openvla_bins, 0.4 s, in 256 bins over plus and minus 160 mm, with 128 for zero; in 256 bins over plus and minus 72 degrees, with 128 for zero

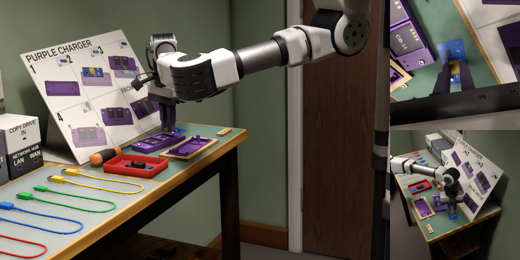R -73 -8 1784, 5 96 28, -64 -19 74, 18. Camera 518, -5 -96 -29

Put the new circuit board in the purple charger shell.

128 117 123 128 128 128 25
